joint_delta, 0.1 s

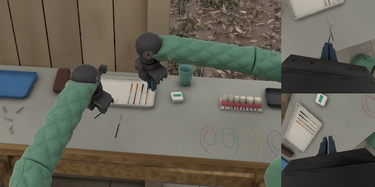R joints 83 60 -74 101 -109 104 132, 804 -460 169, 11 -26 -96, -99 7 -14, 6. L joints 82 6 -76 76 -99 74 -20, 869 -271 146, 13 -43 -89, -99 -7 -11, 2. Torso joints 573. Camera 27 538 1069, 51 -62 -59, -77 -64 0

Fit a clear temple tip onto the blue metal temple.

R499494501506497501511494 L504506505544514510476498
